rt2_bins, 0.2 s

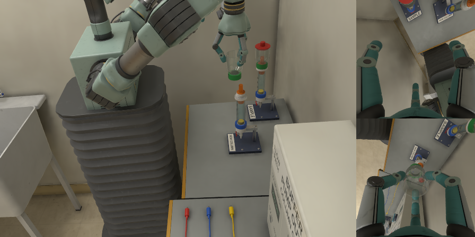R 452 -133 368, -1 0 -100, 99 -17 -1, 48, tips 0 -32 146, 27 15 146, -28 16 146. L 447 97 409, 0 0 -100, 0 -100 0, 142, tips 0 82 147, 71 -41 147, -71 -41 147. Base. Camera 306 -1057 844, -5 80 -60, 99 -3 -12

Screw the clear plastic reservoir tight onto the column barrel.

0 134 127 124 128 128 130 196 128 128 128 128 128 128 128 128 128 128 128 128 128 128 128 0 128 128 128 128 128 128 128 128 128 128 128 128
